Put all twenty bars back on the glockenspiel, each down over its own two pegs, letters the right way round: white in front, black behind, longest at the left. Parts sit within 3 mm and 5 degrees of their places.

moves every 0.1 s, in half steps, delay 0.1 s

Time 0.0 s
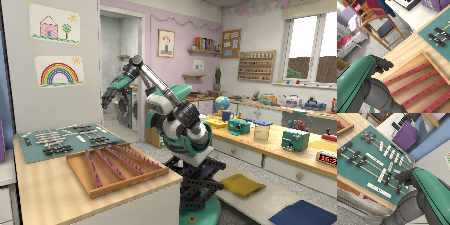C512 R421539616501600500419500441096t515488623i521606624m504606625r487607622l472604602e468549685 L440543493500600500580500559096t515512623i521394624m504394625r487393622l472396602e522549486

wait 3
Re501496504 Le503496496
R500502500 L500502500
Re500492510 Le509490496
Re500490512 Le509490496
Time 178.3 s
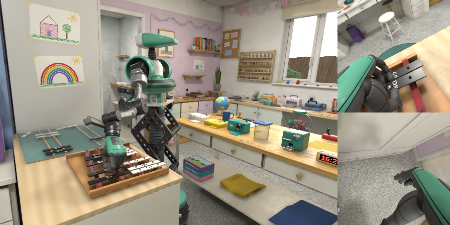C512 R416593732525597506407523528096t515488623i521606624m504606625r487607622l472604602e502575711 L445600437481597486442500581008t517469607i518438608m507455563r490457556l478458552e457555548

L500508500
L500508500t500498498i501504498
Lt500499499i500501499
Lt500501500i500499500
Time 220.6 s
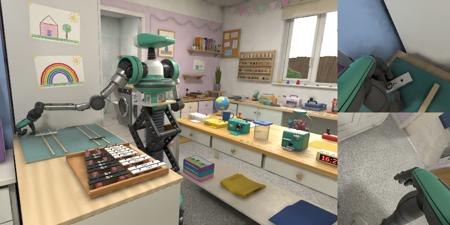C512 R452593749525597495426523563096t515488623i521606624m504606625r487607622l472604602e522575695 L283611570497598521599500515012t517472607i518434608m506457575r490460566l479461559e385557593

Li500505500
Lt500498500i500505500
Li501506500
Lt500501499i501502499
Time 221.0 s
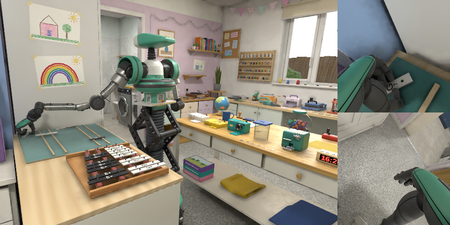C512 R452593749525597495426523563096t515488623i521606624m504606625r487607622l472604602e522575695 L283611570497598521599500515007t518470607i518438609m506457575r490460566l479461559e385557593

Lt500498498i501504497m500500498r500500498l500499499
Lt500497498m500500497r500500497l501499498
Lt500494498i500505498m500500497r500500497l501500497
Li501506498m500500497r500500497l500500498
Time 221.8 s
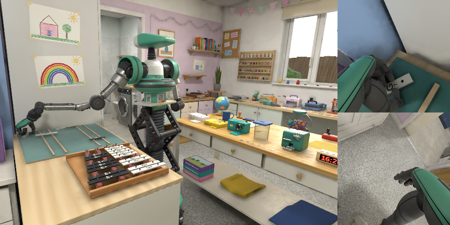C512 R452593749525597495426523563096t515488623i521606624m504606625r487607622l472604602e522575695 L283610570497598521599500515007t518470607i518438608m507457568r490460560l479460555e386557593

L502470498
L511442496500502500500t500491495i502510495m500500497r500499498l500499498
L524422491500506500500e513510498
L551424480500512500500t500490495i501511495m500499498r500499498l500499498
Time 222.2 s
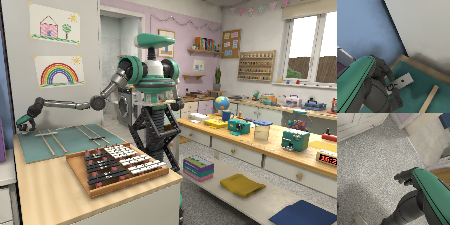C512 R452593749525597495426523563096t515488623i521606624m504606625r487607622l472604602e522575695 L285600569497598521599500514000t518464604i519445605m507457565r490459558l478459553e387558592

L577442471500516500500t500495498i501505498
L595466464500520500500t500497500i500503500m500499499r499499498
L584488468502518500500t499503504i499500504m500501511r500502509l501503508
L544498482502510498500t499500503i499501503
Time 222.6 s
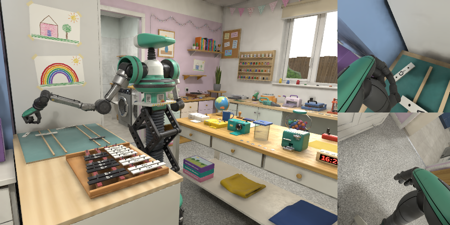C512 R452593749525597495426523563096t515488623i521606624m504606625r487607622l472604602e522575695 L302591562498598521600501502000t518461604i519448606m507457566r490459559l478459553e398564589

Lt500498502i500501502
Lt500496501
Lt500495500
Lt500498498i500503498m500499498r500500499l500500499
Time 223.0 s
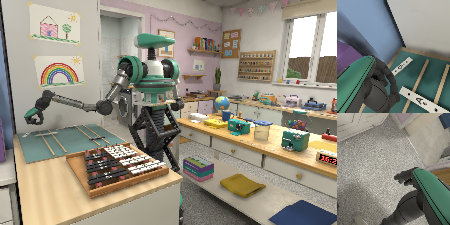C512 R452593749525597495426523563096t515488623i521606624m504606625r487607622l472604602e522575695 L304592561500598522600500500000t517460607i519448608m507457575r490460566l479461559e398564588

Lt500499498m500500498r500500498
Lt500504500i500497499r500500499
Lt500510501i498487500m500500501r500500501l500500501
Lt500512499i498483500
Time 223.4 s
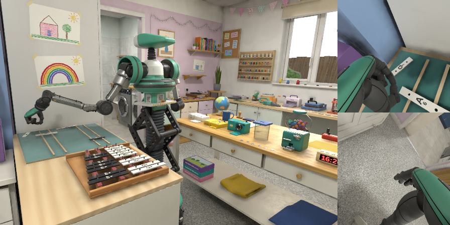C512 R452593749525597495426523563096t515488623i521606624m504606625r487607622l472604602e522575695 L304591561500598522600500500000t517464607i519444607m507457573r490460565l479461559e398564588

Lt500511500
hold
hold
hold
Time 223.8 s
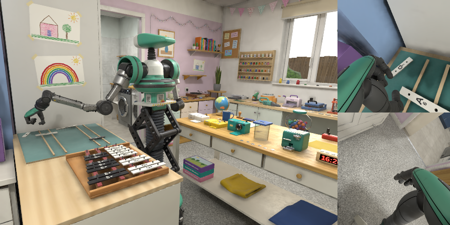C512 R452593749525597495426523563096t515488623i521606624m504606625r487607622l472604602e522575695 L304591561500598522600500500016t517475607i517431607m507457574r490460566l479461560e398564588

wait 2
L491498502500496500500
L480498506500490500500
L463498511500484500500
L448500516500476500500
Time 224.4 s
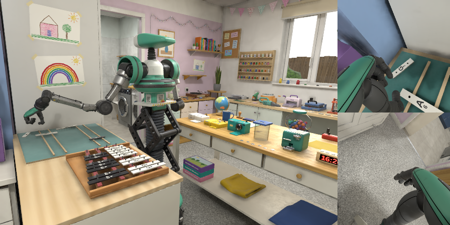C512 R452593749525597495426523563096t515488623i521606624m504606625r487607622l472604602e522575695 L301591562499598522600500505016t517475607i517431607m507457574r490460566l479461560e396563589

L437510520498472500500
L435526520498470500500
L452544515500478502500
L472554507500486502500
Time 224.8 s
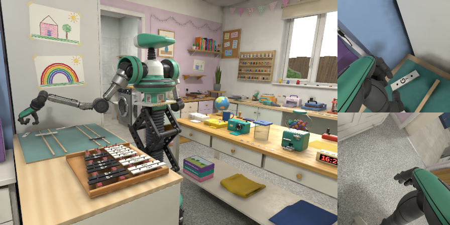C512 R452593749525597495426523563096t515488623i521606624m504606625r487607622l472604602e522575695 L289594566496598521597499523016t517475607i517431607m507457574r490460566l479461560e390561593

L489546504
L496528501
L500514500
hold
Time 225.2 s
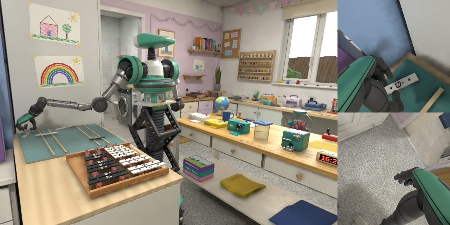C512 R452593749525597495426523563096t515488623i521606624m504606625r487607622l472604602e522575695 L285604567494598520596500528016t517475607i517431607m507457574r490460566l479461560e389560594

hold
hold
L495506503
L491512504500502500500
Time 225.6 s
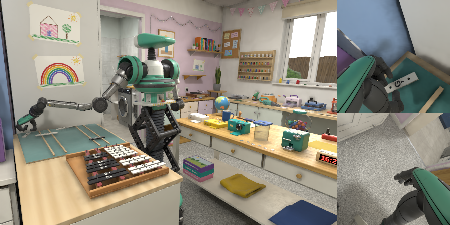C512 R452593749525597495426523563096t515488623i521606624m504606625r487607622l472604602e522575695 L285604567494598520596500528016t517475607i517431607m507457574r490460566l479461560e389560595

L486522507
L484528507500504500500
L491524504
L496516501
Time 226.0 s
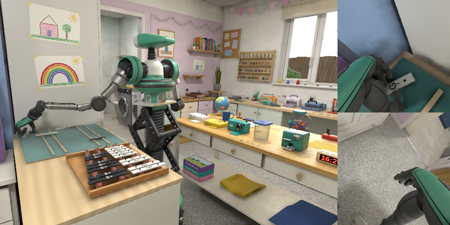C512 R452593749525597495426523563096t515488623i521606624m504606625r487607622l472604602e522575695 L283610568495598520597500526016t517475607i517431607m507457574r490460566l479461560e386558594

L500510502
hold
hold
Lt500497500i500502500
Lt500495500i500505500
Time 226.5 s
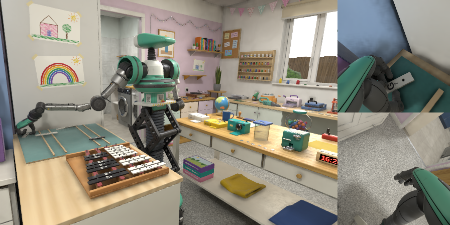C512 R452593749525597495426523563096t515488623i521606624m504606625r487607622l472604602e522575695 L282611569495598520597500526015t517474607i517432607m507457574r490460566l479461560e386558594

hold
Li500505500
Li500505500
Lt500499500i500505500
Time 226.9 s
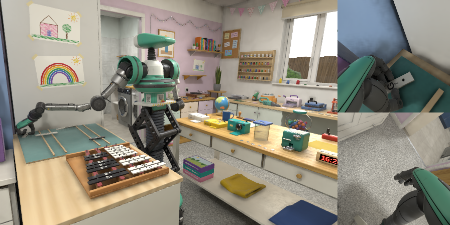C512 R452593749525597495426523563096t515488623i521606624m504606625r487607622l472604602e522575695 L282611569495598520597500526008t517470607i518437608m507457574r490460566l479461560e386558594

Lt500502500i500501500
Lt501498498i501503498m500500499r500500499l500500499
Lm500500497r500500498l500499498
Lt501496498i501504498r500500497l501500497
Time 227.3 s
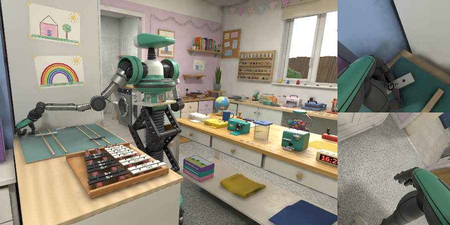C512 R452593749525597495426523563096t515488623i521606624m504606625r487607622l472604602e522575695 L282611569495598520597500526008t518470606i518438608m507456572r490460565l478461559e386558594

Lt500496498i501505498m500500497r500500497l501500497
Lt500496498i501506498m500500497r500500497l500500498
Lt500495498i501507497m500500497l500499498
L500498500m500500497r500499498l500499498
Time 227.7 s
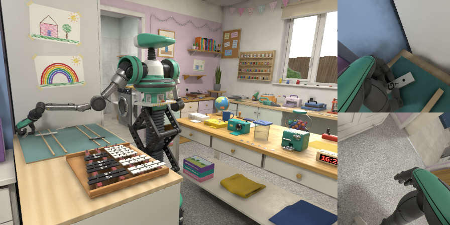C512 R452593749525597495426523563096t515488623i521606624m504606625r487607622l472604602e522575695 L283611569495598520597500526007t518470607i518438608m507456568r491460561l479460555e386558594

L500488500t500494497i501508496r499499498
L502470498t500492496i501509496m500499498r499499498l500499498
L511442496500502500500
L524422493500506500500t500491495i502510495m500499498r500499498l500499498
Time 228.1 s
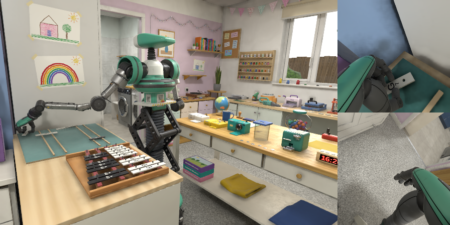C512 R452593749525597495426523563096t515488623i521606624m504606625r487607622l472604602e522575695 L283606568495598520597500526008t518470607i518438608m507456566r490459559l478459553e387558594

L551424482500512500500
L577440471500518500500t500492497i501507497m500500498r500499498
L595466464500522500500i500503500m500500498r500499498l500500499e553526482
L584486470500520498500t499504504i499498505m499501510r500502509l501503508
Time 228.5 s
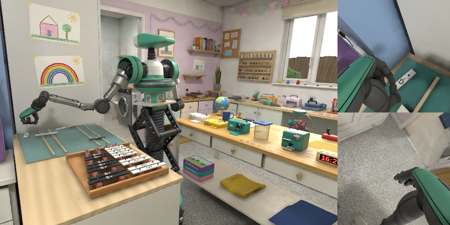C512 R452593749525597495426523563096t515488623i521606624m504606625r487607622l472604602e522575695 L295592564496598520599501517000t518460603i520448604m507455564r490458557l478458552e393562591

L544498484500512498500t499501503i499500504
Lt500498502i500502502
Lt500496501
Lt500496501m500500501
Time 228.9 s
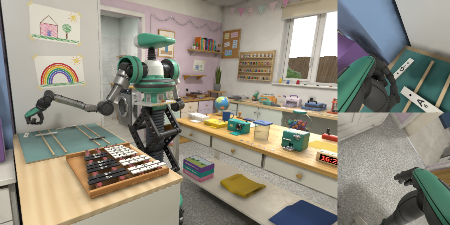C512 R452593749525597495426523563096t515488623i521606624m504606625r487607622l472604602e522575695 L303592561498598521600500510000t517460606i519448608m506457574r490460566l479462560e399565590

Lt500498499i500503498r500500499l500499499
Lm500500499
Lt501504499i500497499m500500499
Lt500511501i498488500m500499500
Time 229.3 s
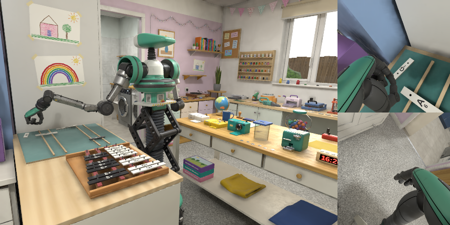C512 R452593749525597495426523563096t515488623i521606624m504606625r487607622l472604602e522575695 L304591561498598521600500510000t517461606i519448607m506457573r490460565l479461559e399565590

Lt500512499i498484500m500500501r500500501l500500501
Lt499510500i498487500
Lt499506500
hold
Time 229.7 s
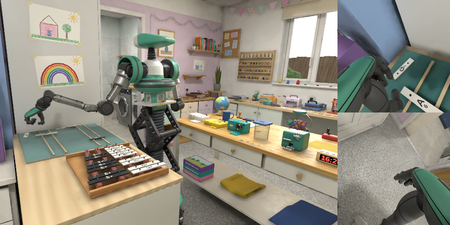C512 R452593749525597495426523563096t515488623i521606624m504606625r487607622l472604602e522575695 L303591561498598521600500510014t517473606i517431608m506457574r490460566l478461560e399565590

Lt500502500
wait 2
L491498502500494500500
L478498506500486500500
L463498511500476500500
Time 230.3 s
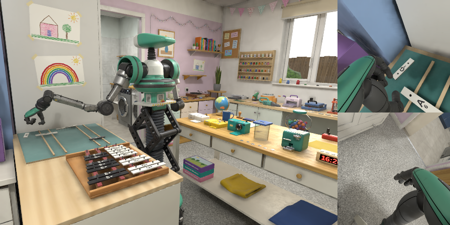C512 R452593749525597495426523563096t515488623i521606624m504606625r487607622l472604602e522575695 L302591561497598521599500513016t517475606i517431608m506457574r490460566l478461560e398564590

L454502513500468500500
L448508514500466500500
L450520514500468500500
L461540511500474500500
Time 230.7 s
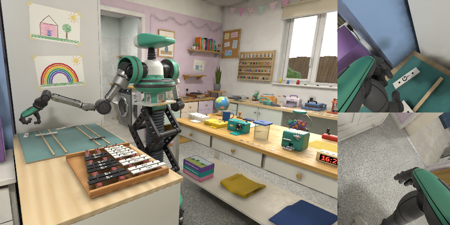C512 R452593749525597495426523563096t515488623i521606624m504606625r487607622l472604602e522575695 L292593564493598520594500534016t517475606i517431608m506457574r490460566l478461560e392563595

L474556507500482502500
L487550504500490502500
L495534503
L500518502
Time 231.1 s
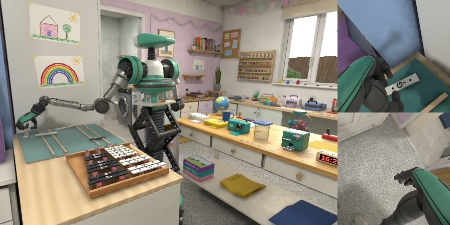C512 R452593749525597495426523563096t515488623i521606624m504606625r487607622l472604602e522575695 L287603565491598519589500545016t517475606i517431608m506457574r490460566l478461560e391563598

hold
hold
hold
L496504501
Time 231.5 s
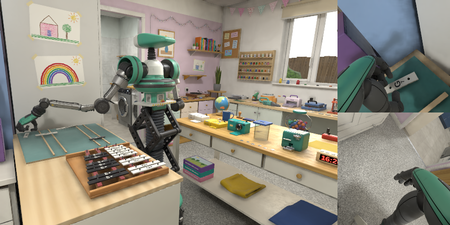C512 R452593749525597495426523563096t515488623i521606624m504606625r487607622l472604602e522575695 L287604565490598519589500545016t517475606i517431608m506457574r490460566l478461560e391563598

L489510502
L485520503498502500500
L485526505
L489524504
